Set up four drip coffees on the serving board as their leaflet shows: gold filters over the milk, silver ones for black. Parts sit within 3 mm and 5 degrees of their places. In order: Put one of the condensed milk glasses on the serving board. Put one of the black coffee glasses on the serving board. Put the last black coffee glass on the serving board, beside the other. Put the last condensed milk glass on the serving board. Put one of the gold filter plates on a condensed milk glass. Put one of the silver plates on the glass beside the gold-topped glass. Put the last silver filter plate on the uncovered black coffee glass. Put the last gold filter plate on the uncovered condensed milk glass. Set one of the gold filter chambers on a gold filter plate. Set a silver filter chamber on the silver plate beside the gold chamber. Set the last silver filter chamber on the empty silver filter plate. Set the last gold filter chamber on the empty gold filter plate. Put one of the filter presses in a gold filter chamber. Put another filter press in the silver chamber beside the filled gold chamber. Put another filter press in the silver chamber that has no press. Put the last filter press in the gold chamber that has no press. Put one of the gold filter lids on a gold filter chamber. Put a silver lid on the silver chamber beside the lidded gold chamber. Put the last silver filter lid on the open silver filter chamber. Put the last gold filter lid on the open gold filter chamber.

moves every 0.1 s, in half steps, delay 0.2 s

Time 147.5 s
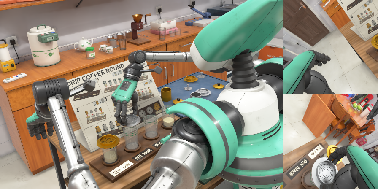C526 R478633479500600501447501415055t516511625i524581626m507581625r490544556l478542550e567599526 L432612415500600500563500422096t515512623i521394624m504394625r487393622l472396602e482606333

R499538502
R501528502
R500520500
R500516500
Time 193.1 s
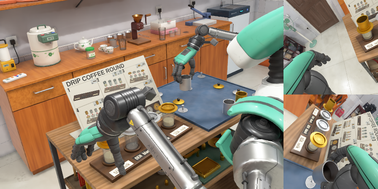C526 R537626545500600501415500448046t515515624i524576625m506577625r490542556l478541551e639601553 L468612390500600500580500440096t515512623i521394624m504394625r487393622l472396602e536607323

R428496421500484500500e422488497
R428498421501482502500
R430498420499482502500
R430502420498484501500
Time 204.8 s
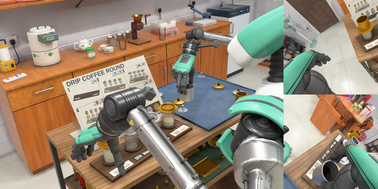C526 R534625515501600500443500418046t515515625i524577626m506577625r490542556l478541551e625601554 L468612390500600500580500440096t515512623i521394624m504394625r487393622l472396602e537606323

R397500452
R402502455
R410504461
R425504469
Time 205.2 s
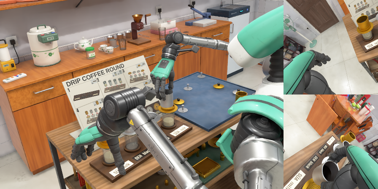C526 R512625504501600500443500418046t515515625i524577626m506577625r490542556l478541551e603599550 L468612390500600500580500440096t515512623i521394624m504394625r487393622l472396602e537606323

R444504478
R472504489
R491502498
hold
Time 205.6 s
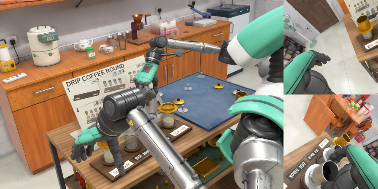C526 R498625498501600500443500418046t515515625i524577626m506577625r490542556l478541551e587598543 L467612390500600500580500440096t515512623i521394624m504394625r487393622l472396602e537606323

R501500502
hold
hold
hold
R501500502
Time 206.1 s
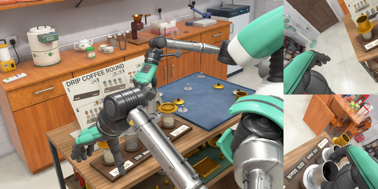C526 R497626498500600500443500418046t515515625i524577626m506577625r490542556l478541551e586598542 L468612390500600500580500440096t515512623i521394624m504394625r487393622l472396602e537606323

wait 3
R502512499e503498503
R501524498
R501528498
R501524498
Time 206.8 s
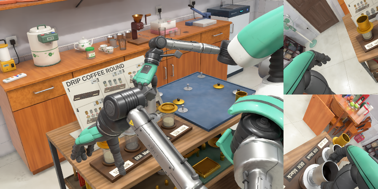C526 R497627498500600500443500418046t515515625i524577626m506577625r490542556l478541551e587598543 L468612390500600500580500440096t515512623i521394624m504394625r487393622l472396602e537606323

R502522499
R500516500
R500510500t500515498r500501500
R500508500t500512498i500494499m500494498
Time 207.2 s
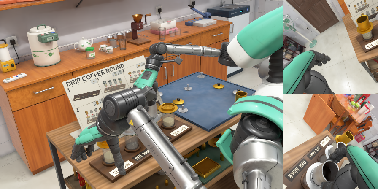C526 R497632498500600500443500418046t515515625i524577626m506577625r490542556l478541551e587601543 L468612390500600500580500440096t515512623i521394624m504394625r487393622l472396602e536607323

Rt500504500i500498500m500498500
R500498500t500499500i500501500m500501500r500499500
Ri500502500
Rt500499500i500502500m500502500
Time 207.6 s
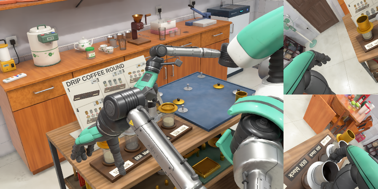C526 R497634498500600500443500418047t515515625i524576626m506577625r490543556l478541551e587602543 L468612390500600500580500440096t515512623i521394624m504394625r487393622l472396602e536607323

Rt500498500i500502500m500502500
Rt501495500i500506500m500506500r500500501l500499501
Rt500494500i500507500m500507500r500498503
Rt500496500r500499506l501499505
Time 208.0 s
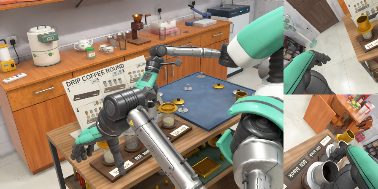C526 R497634498500600500443500418051t515513625i524579626m507579625r490542556l478541551e587602543 L468612390500600500580500440096t515512623i521394624m504394625r487393622l472396602e536607323

Rr500499504l501499504
Rl501498504
Rr500500502l500499504
Rr500500502
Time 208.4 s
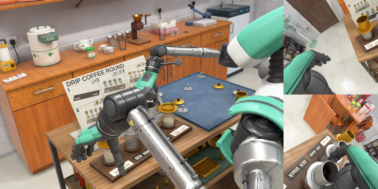C526 R497634498500600500443500418063t515507625i524586626m507586625r490540561l478540555e587602543 L468612390500600500580500440096t515512623i521394624m504394625r487393622l472396602e536607323

Rr500500502l501500502
Rr500500502l501500501
R502496499r500500502
R502474499r500500502
R505452503
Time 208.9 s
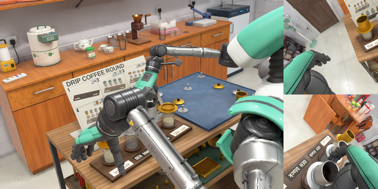C526 R497634498500600500443500418063t515507625i524586626m507586625r490540564l479539559e587602543 L468612390500600500580500440096t515512623i521394624m504394625r487393622l472396602e536607323

R529448521
R558458542t500499500i500502500m500502500e554484529
R580474556e577492538
R590486562e587502538
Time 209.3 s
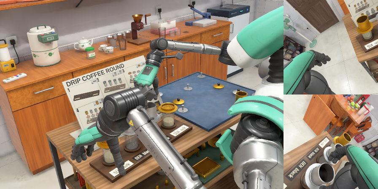C526 R500626499500600500443500418063t515507625i524586626m507586625r490540566l479539559e589599544 L467612390500600500580500440096t515512623i521394624m504394625r487393622l472396602e536607323

R593496565e590510533
R591498564e592510526
R591500564e590508518
R593500563e591510512
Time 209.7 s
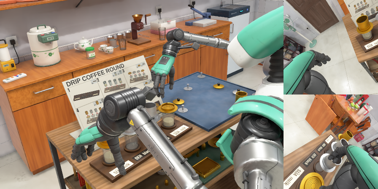C526 R517622512499600500443500418066t515507625i524588626m507588625r490540566l479539559e607599552 L468612390500600500580500440096t515512623i521394624m504394625r487393622l472396602e536607323

R595500563e593504505
R596502560
R596500560
R595502558
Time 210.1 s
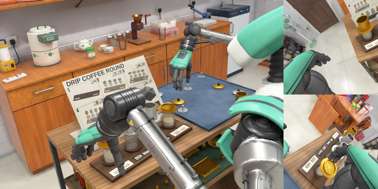C526 R536623525499600500443500418066t515506625i524588626m507588625r490540566l479539559e627601554 L468612390500600500580500440096t515512623i521394624m504394625r487393622l472396602e537606323

R597500556
R598500553
R600500553
R601500550
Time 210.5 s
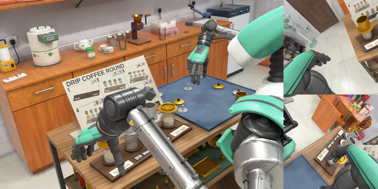C526 R556623537499600500443500418066t515506625i524588626m507588625r490540566l479539559e646602551 L468612390500600500580500440096t515512623i521394624m504394625r487393622l472396602e537606323

R603500548
R602500544
R603502542
R604510537e560502456
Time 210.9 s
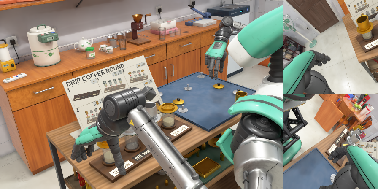C526 R577622547499600500443500418066t515506625i524588626m507588625r490540566l479539559e663601544 L468612390500600500580500440096t515512623i521394624m504394625r487393622l472396602e537606323

R596534531
R580558527
R557576519
R532580512
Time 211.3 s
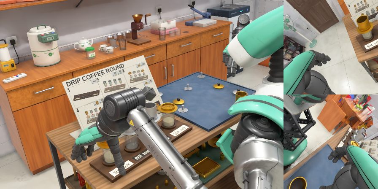C526 R598625555499600500443500418066t515506625i524588626m507588625r490540566l479539559e677601534 L468612390500600500580500440096t515512623i521394624m504394625r487393622l472396602e537606323

R514572506
R507556502
R502530499502500499500
R502510499
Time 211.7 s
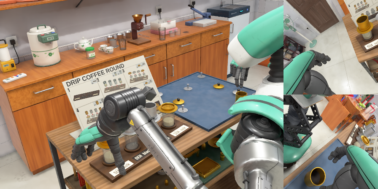C526 R607641558500600500443500418066t515506625i524588626m507588625r490540566l479539559e682600528 L468612390500600500580500440096t515512623i521394624m504394625r487393622l472396602e537606323

R500500500
hold
R500502500
R500514500
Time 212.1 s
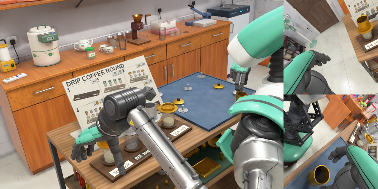C526 R607645558500600501443500418066t515506625i524588626m507588625r490540566l479539559e682600528 L468612390500600500580500440096t515512623i521394624m504394625r487393622l472396602e537606323

R498528501
R498536501
R498538501t500502500i500498500m500497500
R500536500t500501500i499500500m500499500
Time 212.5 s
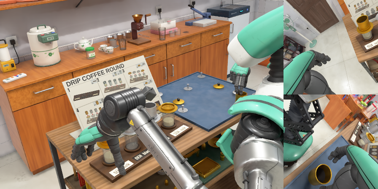C526 R607649558500600501443500418066t515506625i524588626m507588625r490540566l479539559e682600528 L468612390500600500580500440096t515512623i521394624m504394625r487393622l472396602e537606323

R502530499t500506500i499497500m500497500r500500499l500501499
R500520500t500503500i500497500r500501500l500501500
R500514500t500504500i500498500m500497500
Rt500499500i500499500m500499500r500500501l500500501
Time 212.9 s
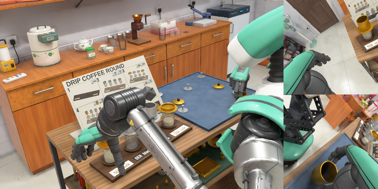C526 R607656558500600501443500418060t515510625i523586626m507585625r490540565l479539559e682600528 L468612390500600500580500440096t515512623i521394624m504394625r487393622l472396602e537606323

Rt500503500i500498500m500498500
Rt500499500i500499500m499500500
Rt500504500i500496500m500495500
Rt500504500i500495500m500495500
Rm500495500
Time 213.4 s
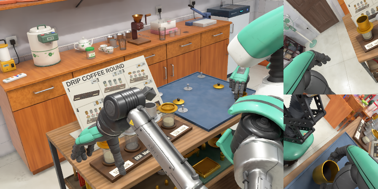C526 R607658558500600501443500418056t515512625i524583626m506583625r490540566l478539560e682600528 L468612390500600500580500440096t515512623i521394624m504394625r487393622l472396602e537606323

Rt500504500i500495500m500495500
Rt500500499i500499500m500499500
Rt500506499i500498499m500498499r500500499l500500499
Rt501512498i500496499m500496498r500500497l501500497
Rt501515498i499493499m500493498
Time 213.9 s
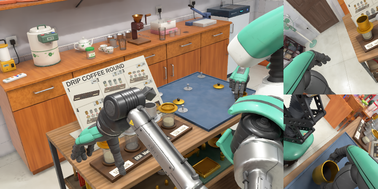C526 R607658558500600501443500418049t515514625i524578626m506577626r490540566l478539560e682600528 L468612390500600500580500440096t515512623i521394624m504394625r487393622l472396602e537606323

Rr500500497l501501497
Rt501514498i499492499m500492498r500500497
Rr500500497l500500498
Rm500493499r500500497l500500498
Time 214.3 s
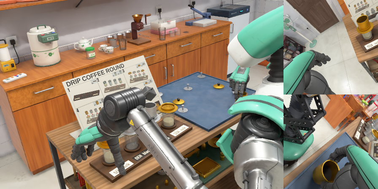C526 R607658558500600501443500418046t515516624i524578625m506577625r490540563l479540557e682600528 L468612390500600500580500440096t515512623i521394624m504394625r487393622l472396602e537606323

Rr500500497l500500498
R499488498
R499466498r500501498l500501498
R495440497
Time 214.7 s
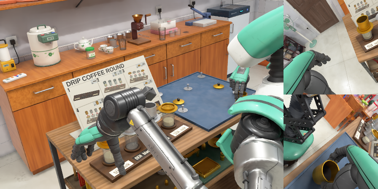C526 R607658558500600501443500418046t515516624i524578625m506577625r490540559l479540554e682600528 L468612390500600500580500440096t515512623i521394624m504394625r487393622l472396602e537606323

R488422495
R474414489r499501498l500501499
R459414480
R442422473
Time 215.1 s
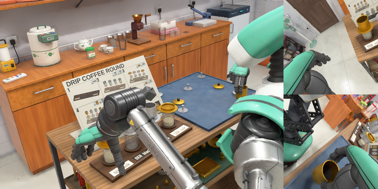C526 R605647557500600501443501418046t515516624i524578625m506577625r490541558l478541552e682599528 L468612390500600500580500440096t515512623i521394624m504394625r487393622l472396602e537606323

R426436467r500502499
R414452462
R409466457
R406478456
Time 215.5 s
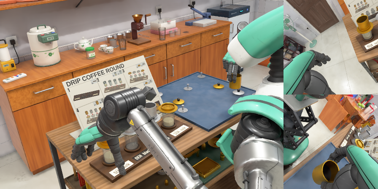C526 R594630552500600501443501418046t515516624i524578625m506577625r490542556l478542551e676600535 L468612390500600500580500440096t515512623i521394624m504394625r487393622l472396602e537606323

R406488456
R405494456
R405496456499500502500
R405498456e417498532
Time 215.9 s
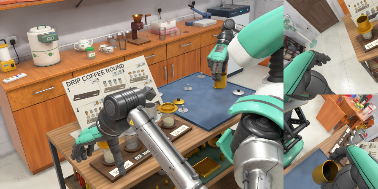C526 R575625543500600501443501418046t515516624i524578625m506577625r490543556l478542551e662601545 L468612390500600500580500440096t515512623i521394624m504394625r487393622l472396602e537606323

R405500456e416494526
R405500456
R404500454
R402502455
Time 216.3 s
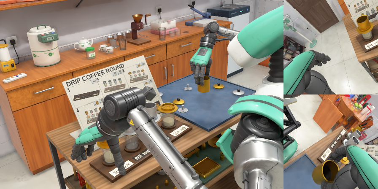C526 R554625534500600500444500417046t515516624i524578625m506577625r490543556l478542551e645601552 L468612390500600500580500440096t515512623i521394624m504394625r487393622l472396602e537606323

R403502457
R408502460e410492496
R416502461e419488492
R429502468
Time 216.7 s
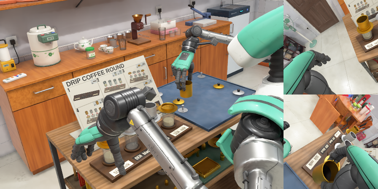C526 R534625524500600500444500417046t515516624i524578625m506577625r490543556l478542551e624602554 L468612390500600500580500440096t515512623i521394624m504394625r487393622l472396602e537606323

R444502476
R463502486
hold
R498500499
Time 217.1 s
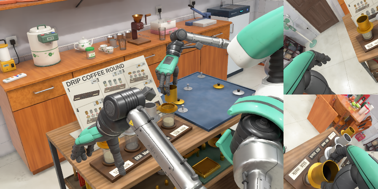C526 R519625517500600500444500417046t515516624i524578625m506577625r490543556l478542551e609600552 L468612390500600500580500440096t515512623i521394624m504394625r487393622l472396602e536607323

hold
hold
R501512502
R501524502
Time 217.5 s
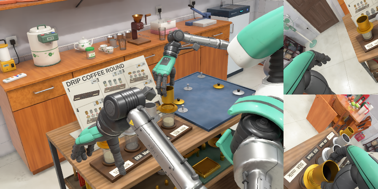C526 R517626516500600500443500418046t515516624i524578625m506577625r490543556l478542551e607600552 L468612390500600500580500440096t515512623i521394624m504394625r487393622l472396602e536607323

R501528502
R500526500
R500520500t500514498m500493498
R500516500
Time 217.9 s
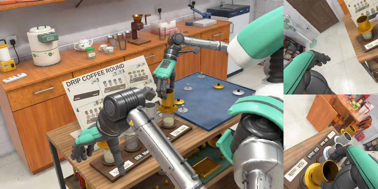C526 R516630516500600500443500418046t515516624i524578625m506577625r490543556l478542551e608602552 L468612390500600500580500440096t515512623i521394624m504394625r487393622l472396602e536607323

R500512500
R500508500t500511499i499495500m500495499
Rt500504500i500498500m500498500
R502498499t500499500i500501500m500501500
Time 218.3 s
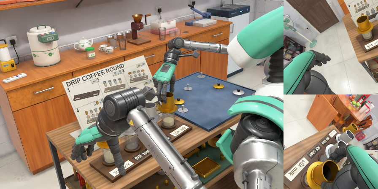C526 R516633516499600500443500418046t515516624i524578625m506577625r490543556l478542551e608604552 L468612390500600500580500440096t515512623i521394624m504394625r487393622l472396602e536607323

Ri500501500m500501500
Rt500499500i500502500m500502500
Rt500498500i500503500m500502500
Rt500495500i500506500m500506500r500499501l500499501
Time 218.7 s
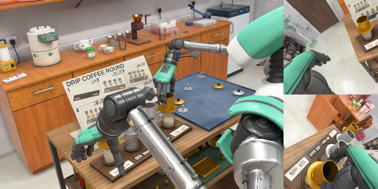C526 R516634516499600500443500418049t515514624i524579625m506578625r490543556l478542551e608604552 L468612390500600500580500440096t515512623i521394624m504394625r487393622l472396602e536607323

Rt500494500m500507500r500499502l500500503
Rr500498506l500499504
Rr500499504l501497504
Ri500501500r500497504l501498505
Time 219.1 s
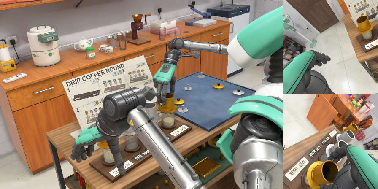C526 R516634516499600500443500418059t515510624i524584625m506584625r490542557l478541552e608604552 L468612390500600500580500440096t515512623i521394624m504394625r487393622l472396602e536607323

Rr500498504
hold
Rl500500501
Rr500501501
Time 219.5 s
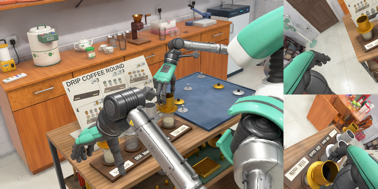C526 R516634516499600500443500418063t515507624i524586625m506586625r490539563l478539558e608604552 L468612390500600500580500440096t515512623i521394624m504394625r487393622l472396602e536607323

R500496500r500501501
R500484500r500501501l501500501
R500470500
R500458500r500500501e493478498
R500452500e495474497
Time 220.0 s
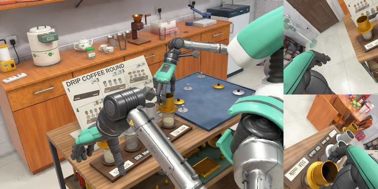C526 R516632516500600500443500418063t515507624i524586625m506586625r490540565l478539559e608603552 L468612390500600500580500440096t515512623i521394624m504394625r487393622l472396602e536607323

R500454500
R500462500
R500478500
hold
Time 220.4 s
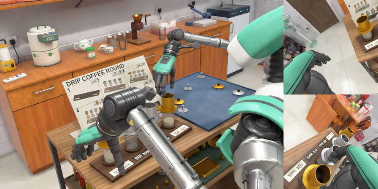C526 R516623516499600500443500418063t515507624i524586625m506586625r490540566l479539560e607599552 L468611390500600500580500440096t515512623i521394624m504394625r487393622l472396602e537606323

hold
hold
Ri499501500m500499500
Rt500495501i498506501m499488496
Rt500488500i495513500m499467479
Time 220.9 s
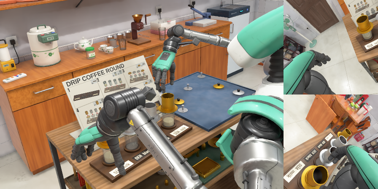C526 R516621516500600500443500418063t515507624i524586625m506586625r490540566l479539560e606598551 L468612390500600500580500440096t515512623i521394624m504394625r487393622l472396602e537606323

Rt501484499i494516498m500462461
Rt501486498i494512498m501474460
Rm501491476
Rt500497499m501497491
